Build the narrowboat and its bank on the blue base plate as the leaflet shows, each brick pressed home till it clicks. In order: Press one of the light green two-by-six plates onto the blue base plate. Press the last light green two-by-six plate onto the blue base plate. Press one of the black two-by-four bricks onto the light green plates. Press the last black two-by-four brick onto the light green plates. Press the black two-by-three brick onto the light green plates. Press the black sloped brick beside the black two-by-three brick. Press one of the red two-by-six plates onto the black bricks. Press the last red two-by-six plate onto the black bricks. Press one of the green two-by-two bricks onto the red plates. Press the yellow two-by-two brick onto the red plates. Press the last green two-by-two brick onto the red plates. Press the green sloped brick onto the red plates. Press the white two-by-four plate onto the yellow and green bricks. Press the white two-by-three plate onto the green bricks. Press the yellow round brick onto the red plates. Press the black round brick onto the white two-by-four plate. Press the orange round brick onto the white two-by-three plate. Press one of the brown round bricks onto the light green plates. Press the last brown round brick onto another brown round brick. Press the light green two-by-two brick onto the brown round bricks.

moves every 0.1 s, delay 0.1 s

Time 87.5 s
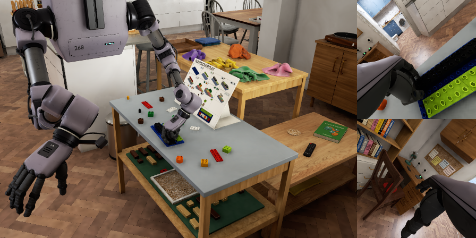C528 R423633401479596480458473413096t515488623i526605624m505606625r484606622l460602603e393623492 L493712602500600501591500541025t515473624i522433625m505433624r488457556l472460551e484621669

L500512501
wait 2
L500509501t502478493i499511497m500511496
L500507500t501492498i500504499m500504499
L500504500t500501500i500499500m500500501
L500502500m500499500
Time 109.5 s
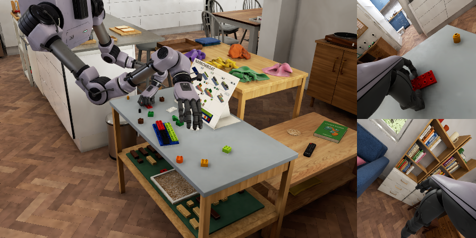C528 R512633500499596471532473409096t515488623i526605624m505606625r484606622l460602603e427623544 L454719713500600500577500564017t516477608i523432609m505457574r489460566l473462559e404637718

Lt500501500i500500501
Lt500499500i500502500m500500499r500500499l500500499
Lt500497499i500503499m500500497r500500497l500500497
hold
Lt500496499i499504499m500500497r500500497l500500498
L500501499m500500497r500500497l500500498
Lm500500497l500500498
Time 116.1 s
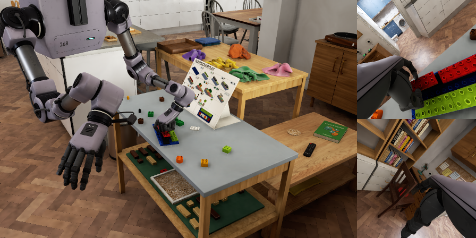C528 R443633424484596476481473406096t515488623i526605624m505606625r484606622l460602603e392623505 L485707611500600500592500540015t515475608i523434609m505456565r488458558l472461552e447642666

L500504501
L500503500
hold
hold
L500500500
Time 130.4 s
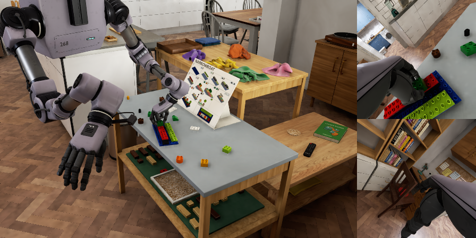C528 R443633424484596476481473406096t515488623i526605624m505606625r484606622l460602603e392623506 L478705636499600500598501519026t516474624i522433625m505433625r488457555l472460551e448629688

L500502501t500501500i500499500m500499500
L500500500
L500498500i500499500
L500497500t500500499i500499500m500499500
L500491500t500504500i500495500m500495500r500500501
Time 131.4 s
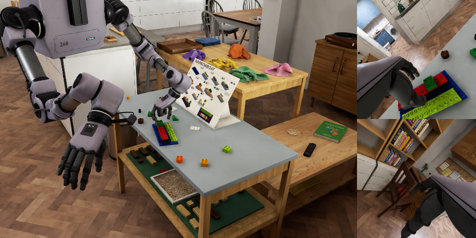C528 R443633424484596476481473406096t515488623i526605624m505606625r484606622l460602603e392623506 L485695626500600500594500535054t515488624i524419625m505419625r489460564l473462557e457626688

L532500451500478500500
L532501451500478500500l500500501
L533502451500477500500t500499500
L534502450500477499500
L533502450500478499500
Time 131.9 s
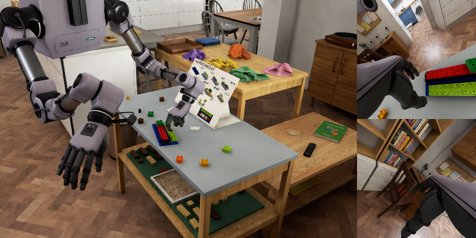C528 R443633424484596475481473406096t515488623i526605624m505606625r484606622l460602603e392623506 L503695599499600500571500571055t515488624i524418625m505418625r489460566l473462559e461639663

L533502451500477499500
L534501451500477499500
L533501452500478499500
L532503452500478499500
L532504452500478499500
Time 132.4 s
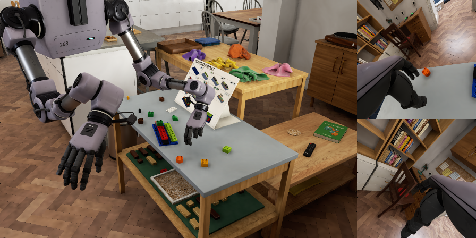C528 R443633424484596475481473406096t515488623i526605624m505606625r484606622l460602603e392623506 L521696572498600500535500594055t515488624i524418625m505418625r489460566l473462559e466642637

L528507459500481498500
L523511467500484498500
L513513481500490499500
L507513491500495499500
L503509498
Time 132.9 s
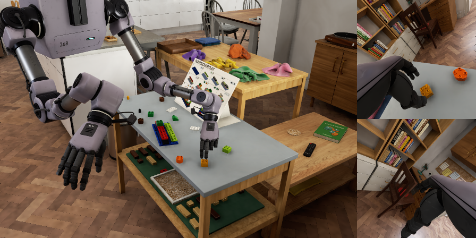C528 R443633424484596475481473406096t515488623i526605624m505606625r484606622l460602603e392623506 L531701557499600500511500599055t515488624i524418625m505418625r489460566l473462559e469639621

hold
hold
L499509501500500499500t500498500i500502500m500501500
L499518501t500494500i500505500m500505500
L499521501t500491500i499508500m500508500
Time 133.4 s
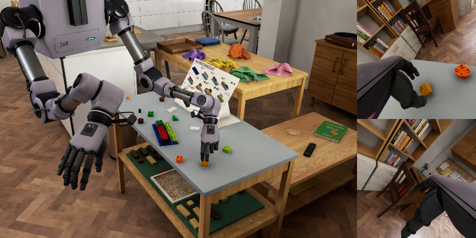C528 R443633424484596476481473406096t515488623i526605624m505606625r484606622l460602603e392623505 L531706557500600500511500599051t515486624i523420626m505420625r489460566l473462559e469639620

L500520500t500490500i499510500m500510500
L500514499t500490500i499511500m500511500
L500509500t500491500i499511500m500511500
Lt500491500i499506500m500510500
L500502501t500497499i500503499m500502499
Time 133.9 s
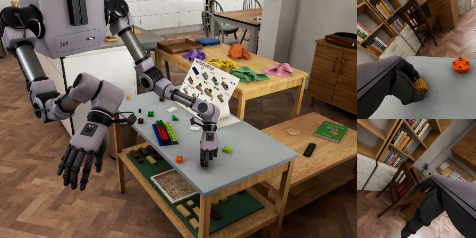C528 R443633424484596475481473406096t515488623i526605624m505606625r484606622l460602603e392623506 L531712557500600500511500599028t515476625i522433626m505433626r489460566l473462559e471638617

Lt501484495i499508497m500506496r500500498l500500498
Lt503473490i499513495m500511494r500500497
Lt503471489i499515495m500513494r500500497l500500497
Lt503471490i499516495m500514495r500500497
Lr500500497l500500498
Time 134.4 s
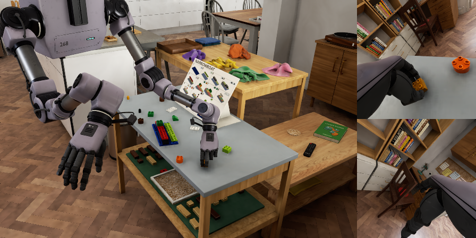C528 R443633424484596476481473406096t515488623i526605624m505606625r484606622l460602603e392623506 L531713557500600500511500599026t515474624i522433625m505433625r489460562l473462556e471638617

Lr500500497l500500498
Lr500499497l500500498
hold
Lr500499498l500499498
hold
Lr500499498l500499498
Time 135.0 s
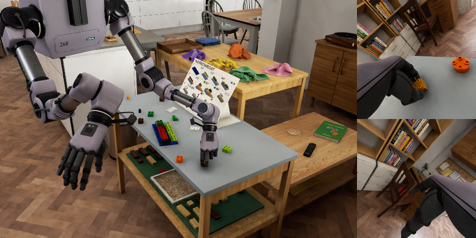C528 R443633424484596476481473406096t515488623i526605624m505606625r484606622l460602603e392623506 L531713557500600500511500599026t515474624i522433625m505433625r488458557l473461552e471638617

hold
L500500501
L500494501500499500500r500499499l500499499
L499487503500497500500
L496482509500489500500
L492481516500481500500
L489486521500476500500
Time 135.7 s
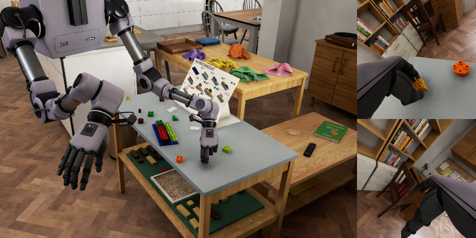C528 R443633424484596476481473406096t515488623i526605624m505606625r484606622l460602603e392623505 L530706560500600500499500600026t515474624i522433625m505433625r488457555l472460551e463643626

L489489523500472500500
L489491523500471500500
L489493523500472500500
L491494520500476500500
L493495516500481500500
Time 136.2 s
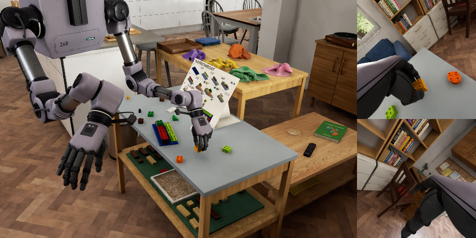C528 R443633424484596476481473406096t515488623i526605624m505606625r484606622l460602603e392623505 L524701572500600500450500586026t515474624i522433625m505433625r488457555l472460551e446648640

L495496511500487500500
L496498507500491500500
hold
hold
hold
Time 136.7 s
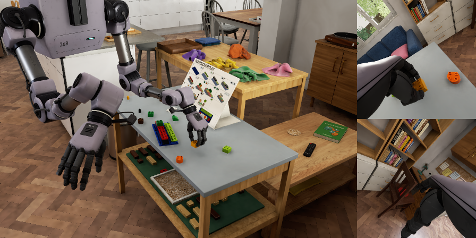C528 R443633424484596476481473406096t515488623i526605624m505606625r484606622l460602603e392623505 L522699577500600500435500576026t515474624i522433625m505433625r488457555l472460551e441649642

hold
B499499501
B494495510
B486486527
B476476543
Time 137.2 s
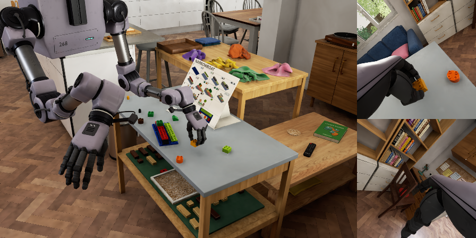C528 R446633426485596475485473405096t515488623i526605624m505606625r484606622l460602603e392623506 L520699581500600500432500573026t515474624i522433625m505433625r488457555l472460551e436649643

B469468556
B468466560
B469468557
Lt504471489l500499500 B474474547
B482482533
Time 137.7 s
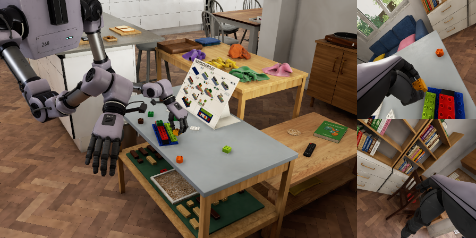C528 R457633441490596472505473404096t515488623i526605624m505606625r484606622l460602603e388623508 L497700608500600500418500558026t515474624i522433625m505433625r488457555l472460551e403649652

B492492515
hold
hold
hold
hold
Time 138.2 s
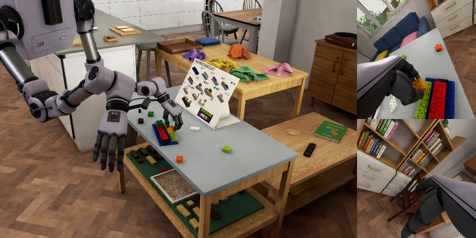C528 R459633443491596472507473404096t515488623i526605624m505606625r484606622l460602603e388623508 L494699611500600500417500556026t515474624i522433625m505433625r488457555l472459551e399649652

hold
hold
L498499502500497500500
L495499505500492500500
L491498510500486500500
L487498514500480500500
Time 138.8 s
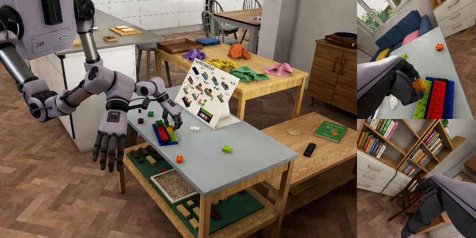C528 R458633443491596472507473404096t515488623i526605624m505606625r484606622l460602603e388623508 L493699612500600500413500548026t515474624i522433625m505433625r488457555l472459551e395649652

L485497517500475500500
L484496518500473500500
L483497520500472500500
L483499519500473500500
L485504516501476500500
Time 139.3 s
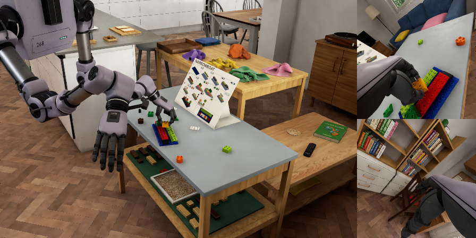C528 R458633443491596472507473404096t515488623i526605624m505606625r484606622l460602603e388623508 L484697622500600499400500502026t515474624i522433625m505433625r488457555l472459551e382649651

L489509513501480500500
L494511507500489500500
L498510503500496500500
L499507501
L500503500
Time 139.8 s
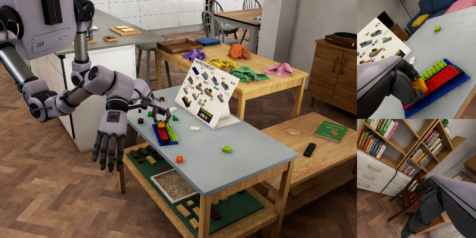C528 R458633443491596472507473404096t515488623i526605624m505606625r484606622l460602603e388623508 L480702627500600500402500478026t515474624i522433625m505433625r488457555l472459551e379649649

L500502500
hold
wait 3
L500500500500499500500
hold
hold
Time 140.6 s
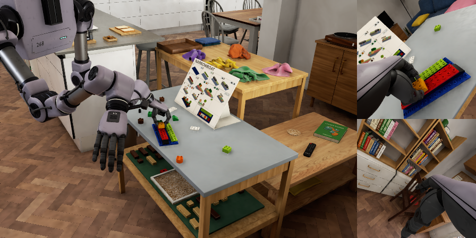C528 R458633443491596472507473404096t515488623i526605624m505606625r484606622l460602603e388623508 L480702627500600500403500477026t515474624i522433625m505433625r488457555l472459551e379649649

L500501502500501501500
L499502504
L499502504
L500503501
L500504500
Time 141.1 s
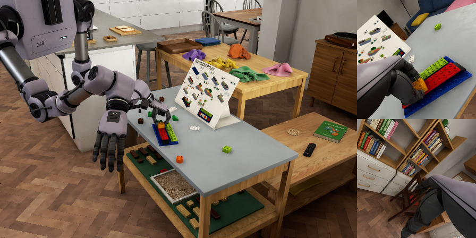C528 R458633443491596472507473404096t515488623i526605624m505606625r484606622l460602603e388623508 L479703628499600500402499478026t515474624i522433625m505433625r488457555l472459551e379649650

L500503500
L499506500
L498509500
L497511500
L496512500
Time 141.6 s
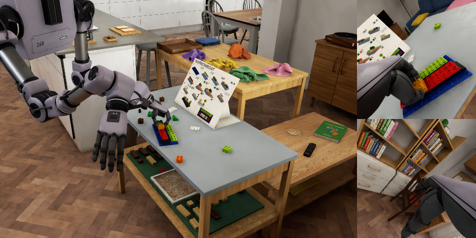C528 R459633443491596472507473404096t515488623i526605624m505606625r484606622l460602603e388623508 L480705628500600500402500478026t515474624i522434625m505434624r488457555l472459551e379649650

L496512500
hold
hold
L497509500t501485496i499508498m500507498
L497506500t500499500i500500501m500501500
L498504500t500501500i500499500m500499500
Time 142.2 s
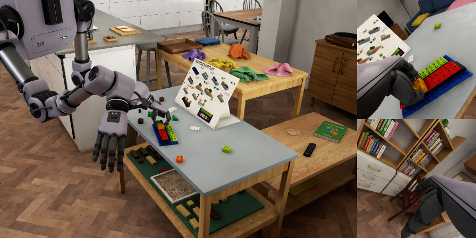C528 R459633443491596472507473404096t515488623i526605624m505606625r484606622l460602603e388623508 L480705628500600500402500478027t515476623i522433625m505434624r488457555l472459551e379649650

L499502500
L500499500i500500499m500499500
L500497500t500501500i500499500
L500491500t500504500i500495500m500495500r500500501
L499485502t500509500i501490500m500491500r500502505l500502504
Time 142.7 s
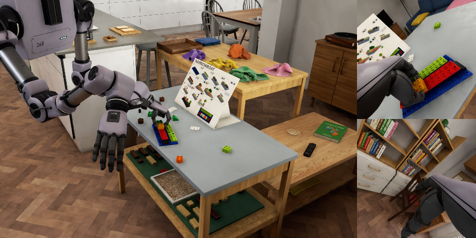C528 R458633443491596472507473404096t515488623i526605624m505606625r484606622l460602603e388623508 L480704628499600500402499478033t515478624i523430625m505431624r488457556l472459551e379649650

L496481512500502500500t500510500i501489500m500489500r500501505l500501504
L492479525500504500500t500507501m500491501r500501505l500501504
L487485541500506500500i500496501r500501505l500501504
L483494551500508500500i500498500r500501505l500501504
L482499554500508500500i500499500r500501504l500501503
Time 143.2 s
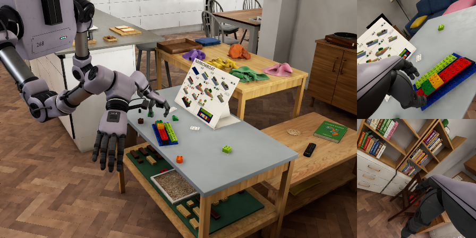C528 R458633443491596472507473404096t515488623i526605624m505606625r484606622l460602603e388623508 L474696644500600500401500487055t515488625i524419626m505419625r489459564l473462557e375643675

L482501554500508500500l500501502
L483504553500508500500
L483506552500508500500
L485508544500507500500
L489511533500506500500
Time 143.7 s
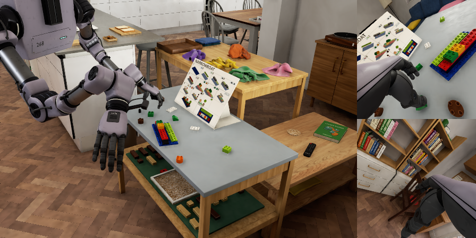C528 R458633443491596472507473404096t515488623i526605624m505606625r484606622l460602603e388623508 L464698672500600500400500502055t515488625i524418625m505418625r489460566l473463559e379613712

L493512520
L496511511500501500500
L499507504500501500500
hold
hold
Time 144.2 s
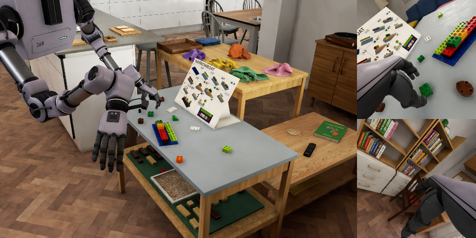C528 R458633443491596472507473404096t515488623i526605624m505606625r484606622l460602603e388623508 L463702678500600500400500506055t515488625i524418625m505418625r489460566l473463559e379610715

hold
L500509500t500498500i500502500m500502500
L501517500t500495500i500505500m500505500
L500521499t500492500i499508500m500508500
L500520500t500490500i499510500m500510500
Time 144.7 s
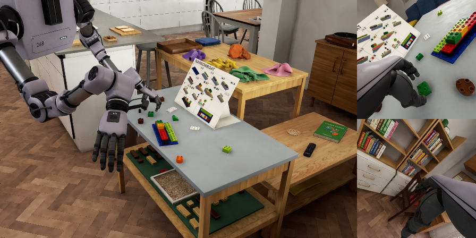C528 R458633443491596472507473404096t515488623i526605624m505606625r484606622l460602603e388623508 L463708678500600500400500506045t515484625i523423625m505423625r489460566l473463559e376617709

L500515501t500489500i499511500m500511500
L500508500t500489500i499511500m500511500
L500503500t500490500i500505500m500505500
Lt501494498i500502499m500502499
Lt502481494i500507498m500507497r500500497l500499498
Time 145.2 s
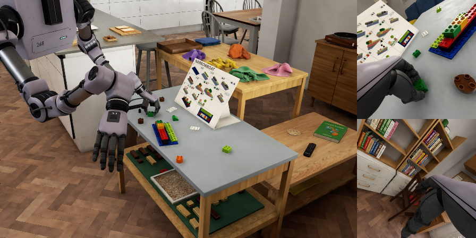C528 R458633443491596472507473404096t515488623i526605624m505606625r484606622l460602603e388623508 L463712678500600500400500506028t515476626i522433626m505433626r489460566l473463559e375620706

Lt503471489i499513496m500513494l500500497
L500501500t503469488i499515495m500514493r500500497
Lt504469489i499517495m500516494r500500497l500500498
Lm500516494r500500497l500500498
Lt504469488r500500497l500500498
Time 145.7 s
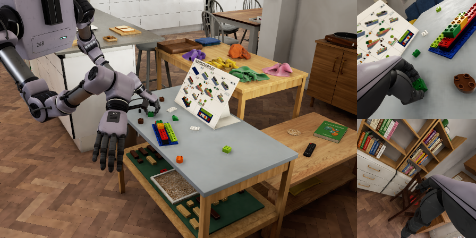C528 R458633443491596472507473404096t515488623i526605624m505606625r484606622l460602603e388623508 L463713678500600500400500506026t514474624i522434625m505434625r489460561l473462556e375621706

Lt504468488r500499497l500500498
hold
Lr500499497l500499498
hold
hold
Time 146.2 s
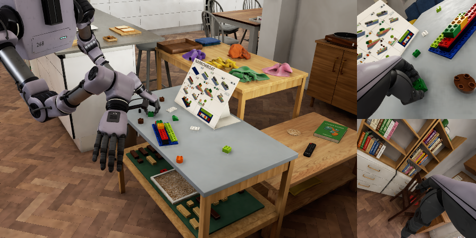C528 R458633443491596472507473404096t515488623i526605624m505606625r484606622l460602603e388623508 L463713678500600500400500506026t514474624i522434625m505433625r488459557l473462553e375621706

L500494499r500499499l500499499
L501487495500499500500
L506480483500497500500
L511478468500496500500r500499500l500499499
L514479455500494500500
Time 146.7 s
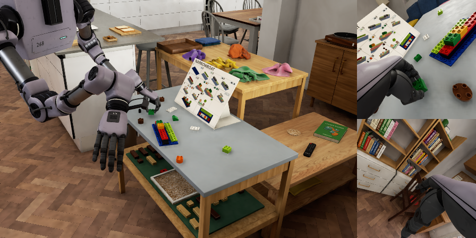C528 R458633443491596472507473404096t515488623i526605624m505606625r484606622l460602603e388623508 L465705671500600500400500502026t514474624i522433625m505433625r488457556l472460551e375621705

L516482449500493500500
L517484446500493500500
L517486447500493500500
L517486446500492500500
L517487446500492500500
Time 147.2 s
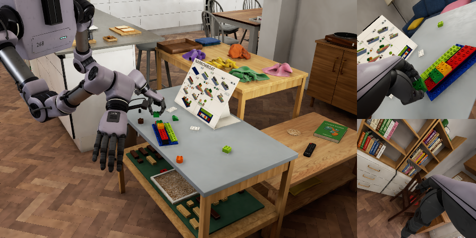C528 R458633443491596472507473404096t515488623i526605624m505606625r484606622l460602603e388623508 L474696642500600500401500488026t514474624i522433625m505433625r488457556l472460551e375644672

L517491446500493500500
L516496450500493500500
L512509463500495500500
L507521477500497500500
L502520491
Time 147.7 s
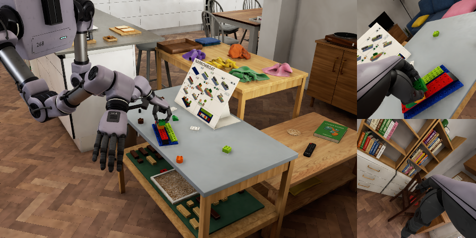C528 R458633443491596472507473404096t515488623i526605624m505606625r484606622l460602603e388623508 L482698619500600500403500477026t514474624i522433625m505433625r488457556l472460551e381650641

L500513498
L500508501
L500504501
L500502500
hold
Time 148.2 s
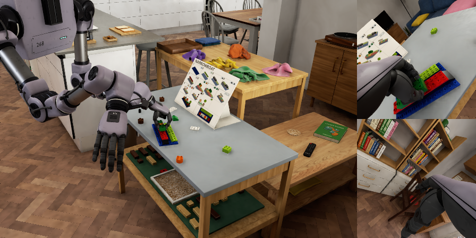C528 R458633443491596472507473404096t515488623i526605624m505606625r484606622l460602603e388623508 L482702619500600500403500477026t514474624i522433625m505433625r488457556l472460551e381650641

hold
hold
L499501503
L499502505
L499503503
L500503501
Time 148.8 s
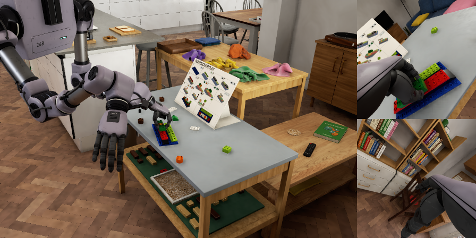C528 R458633443491596472507473404096t515488623i526605624m505606625r484606622l460602603e388623508 L481703620500600500403500477026t514474624i522433625m505433625r488457556l472460551e381650642

L500503500
L500503500
L499506500
L498509500
L497511500
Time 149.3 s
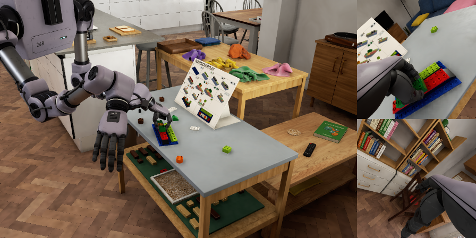C528 R459633443491596472507473404096t515488623i526605624m505606625r484606622l460602603e388623508 L481705620500600500403500477025t514474624i522434625m505434625r488457556l472460551e381650642

L496512500
L496512500
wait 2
L497509500t502483496i499508498m500508498
L497506500t500500501i500501500m500501500
L498504500t500501500i500499500m500499500
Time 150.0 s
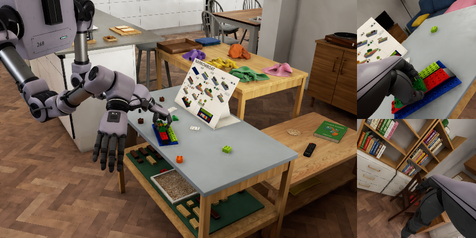C528 R459633443491596472507473404096t515488623i526605624m505606625r484606622l460602603e388623508 L482705620501600500403501477026t514475624i522434625m505434625r488457556l472460551e381650642

L499502500
L500499500t500500499i500499500m500499500
L500497500i500499500m500499500
L500491500t500504500i500495500m500495500
L500485501500501500500t501507500i501492500m500492500r500502504l500501504
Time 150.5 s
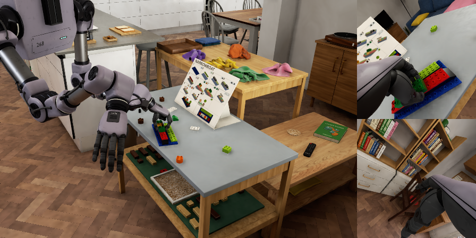C528 R458633443491596472507473404096t515488623i526605624m505606625r484606622l460602603e388623508 L481704620500600500403500477031t514478624i522432625m505431625r488457556l472460551e381650642

L503479507500507500500t501509500i501490500m500490500r500501505l501503505
L505477515500514500500t501508500i501491500m500491500r500501505l501502506
L507484523500521500500r500501505l500501504
L509493527500527500500t500502500r500501505l500500503
L510499528500528500500r500501504l500500502
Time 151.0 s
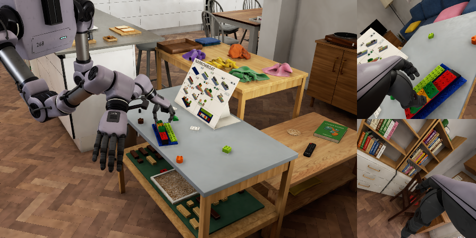C528 R458633443491596472507473404096t515488623i526605624m505606625r484606622l460602603e388623508 L484695627500600500400500502054t515488624i524419625m505419625r489459563l473462558e384648661

L510501528500528500500
L510502529500529500500
L510502530499529500500
L510502530499528500500
L510502529500528500500
